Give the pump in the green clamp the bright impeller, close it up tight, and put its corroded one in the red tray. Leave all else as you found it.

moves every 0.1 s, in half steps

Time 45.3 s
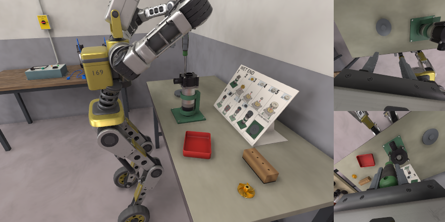C530 R521545476499600500519500598033e520502405 L509555549500600500486500401058e449514587

R499498503499612498500
R499498503502612499500e471468500
R501500502502614499500
R503500501500614500500
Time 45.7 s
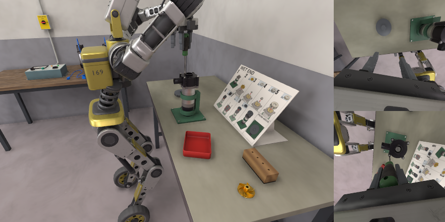C530 R521545477500600500587500550033e514495405 L509555549500600500486500401058e449514587

R503500501500614500500
R503498501499614498500
R502498499499614498500
R503500501500612500500
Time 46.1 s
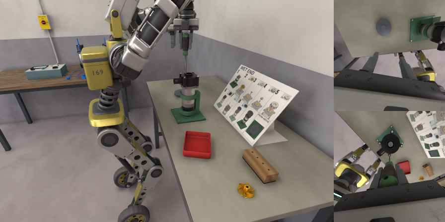C530 R521545477500600500594500466033e508490406 L508555549500600500486500401058e449514587

R502500499500612500500e480484506
R502498499499614498500e491494501
R502500499499614498500e497500499
R502500499500614500500e501502497
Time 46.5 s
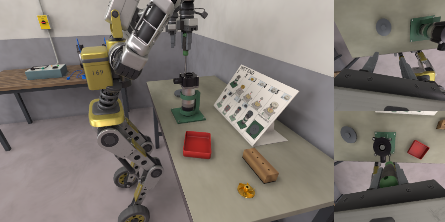C530 R522545477500600500536500407033e505488407 L508555549500600500486500401058e449514587

R501498497500614500500e499498498
R501498497499614498500e501500497
R499500498499614498500e503504498
R499500498500604500500e502504496
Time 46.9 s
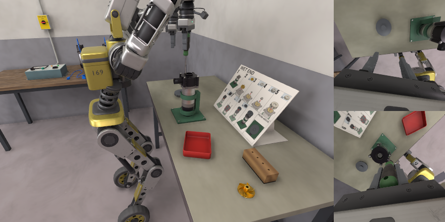C530 R522545476500600500452500412033e505488406 L508555549500600500486500401058e449514587

R499500498500564500500
R499500498500524500500
hold
hold
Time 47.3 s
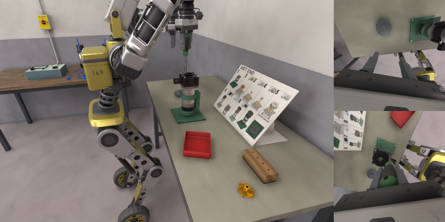C530 R522545476500600500428500430033e505488406 L508555549500600500486500401058e449514587

R500512500
R500524500500492500500
R500518500500452500500
R501510502500410500500
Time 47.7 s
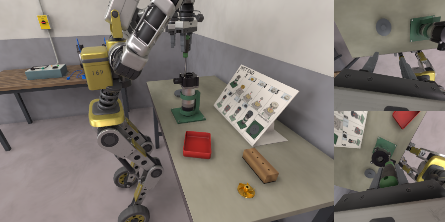C530 R522547476501600500440500420033e507490406 L508555549500600500486500401058e449514587

R503510501499390503500
R501510502499384503500
R501510502499384503500
R501510502501386502500e530530502
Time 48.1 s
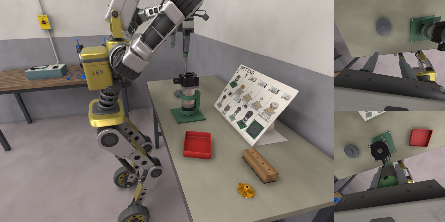C530 R522547477500600500520500402033e515497405 L508555549500600500486500401058e449514587

R501510502501386502500
R498510501500384500500
R498510501500384500500
R500510500501386502500e524530504
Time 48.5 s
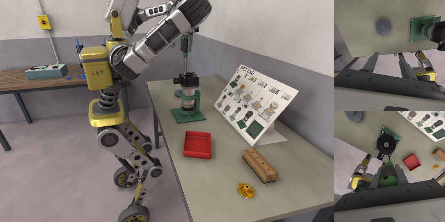C530 R521547477500600500582499442033e521503406 L508555549500600500486500401058e449514587

R500510500499386503500e521528503
R498510501500384500500e522532505
R497510499500384500500e522534505
R500508500499384503500e520532506
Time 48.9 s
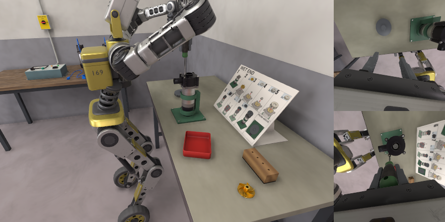C530 R521547477501600500594499534033e525509407 L508555549500600500486500401058e449514587

R502508499499384503500e514522503
R501510497501384502500e508514497
R499510498501386502500e501504494
R499508498500384500500e503506498
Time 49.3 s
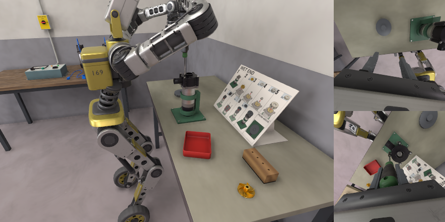C530 R521547476500600500535500594033e526511407 L508555548500600500486500401058e449514587

R502510499498384501500e502504496
R502510499499384503500e504508500
R502510499501386502500e502506496
R502506499501392502500e503508498
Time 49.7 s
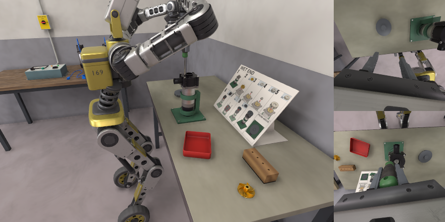C530 R521547476500600500452500587033e526512407 L508555549500600500486500401058e449514587

R502496499500432500500e497496499
R500486500500484500500e487478499
R498484501500544500500e481468496
R498492501500590500500e480468494
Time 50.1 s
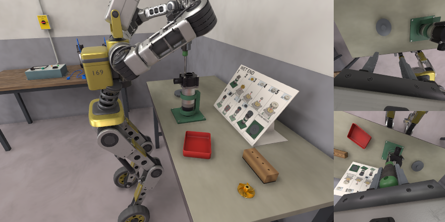C530 R521545476500600500439500579033e524508406 L508555549500600500486500401058e449514587

R499498503500608500500e478470495
R499500503500612500500
R499500503500614500500
R501498502500614500500e475468497
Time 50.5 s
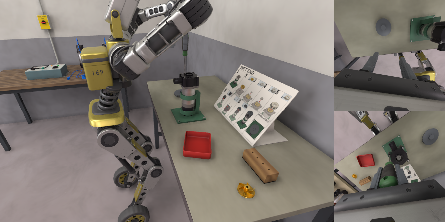C530 R521545476500600500519500598033e520502405 L508555549500600500486500401058e449514587

R501498502499612498500
R499500503501612497500
R501500502502614499500
R503500501500614500500
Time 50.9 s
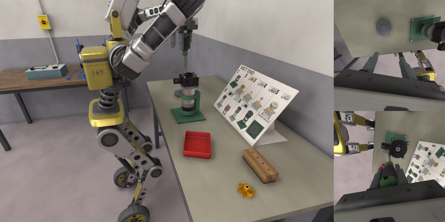C530 R521545477500600500587500550033e514496405 L509555549500600500486500401058e449514587

R503498501500614500500
R501500502499614498500e466468506
R501500502499614498500
R502498499500612500500
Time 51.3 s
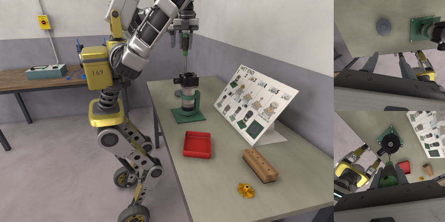C530 R521545477500600500594500466033e508490406 L508555549500600500486500401058e449514587

R503498498500612500500e479484501
R503500498499614498500e491494501
R502500499499614498500e500502500
R501498497500614500500e502504496
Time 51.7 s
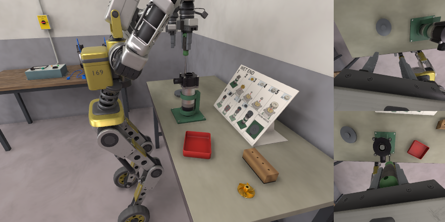C530 R522545477500600500536500407033e505488407 L508555549500600500486500401058e449514587

R501498497500614500500e501500497
R501500497499614498500e503500498
R499500498499614498500e499500498
R499500498500606500500e494496499
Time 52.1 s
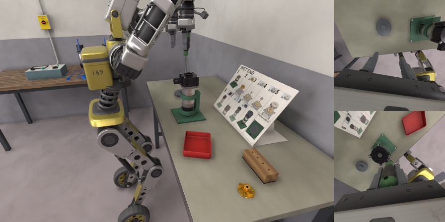C530 R522545476500600500452500412033e505488406 L509555549500600500486500401058e449514587

R499500498500566500500
hold
hold
R500500500500500500500
hold
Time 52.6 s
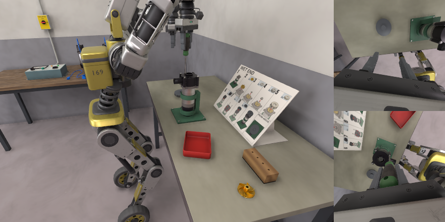C530 R522545476500600500429500430033e504487406 L509555549500600500486500401058e449514587

R500502500
R498512501
R498522501500492500500
R501518502500452500500
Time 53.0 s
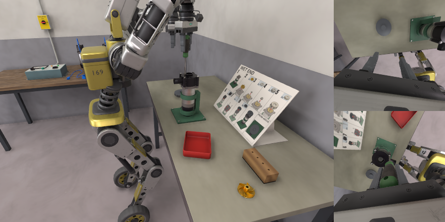C530 R522547476501600500434500425033e505488406 L508555549500600500486500401058e449514587

R501510502501410502500
R501510502499390503500
R501510502499386503500
R501510502501384502500e534534497
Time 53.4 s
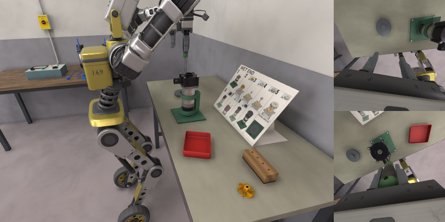C530 R522547477501600499509499400033e512494405 L508555549500600500486500401058e449514587

R501510502501384502500e529532498
R501510502501386502500e529532500
R499510503499386503500e529532500
R498510501501384502500e529534500
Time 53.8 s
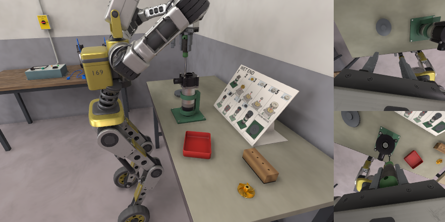C530 R521547477500600499581499442033e518500406 L508555549500600500486500401058e449514587

R498510501501384502500e527534501
R500510500501384502500e525534503
R500510500499384503500e524534504
R500510500501386502500e524534504
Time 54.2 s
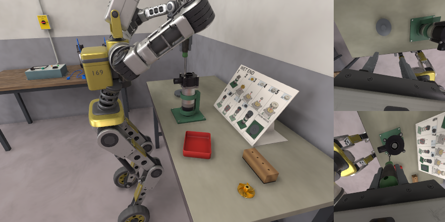C530 R521547477500600499597500525033e523506407 L508555549500600500486500401058e449514587

R499510498501386502500e522532505
R499510498501384502500e521532503
R499510498499384503500e510518501
R502510499499384503500e504510500
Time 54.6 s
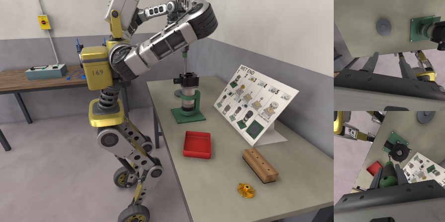C530 R521547476500600500545500590033e526511407 L508555549500600500486500401058e449514587

R501510497499384503500e502506496
R501510497501386502500e501504494
R502510499501386502500e502504496
R502510499499384503500e501502497
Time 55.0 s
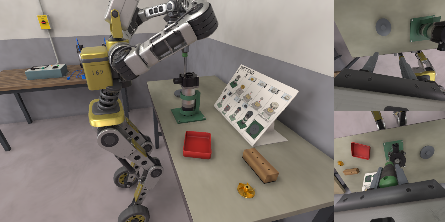C530 R521547476500600500461500592033e526511407 L508555548500600500486500401058e449514587

R502508499499392503500e502504499
R502496499500432500500e501502502
R500486500500482500500e490484499
R498484501500544500500e477464494
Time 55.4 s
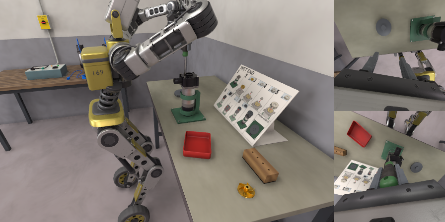C530 R521545476500600500433500574033e525510407 L509555549500600500486500401058e449514587

R498492501500590500500e474462493
R499498503500610500500e477468494
R499500503500612500500
R499500503502612499500e476470496
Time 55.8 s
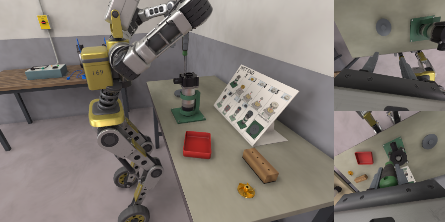C530 R521545476500600500508500600033e520503406 L509555549500600500486500401058e449514587

R499500503502614499500
R501498502500614500500
R501498502500614500500e471468502
R501500502499614498500
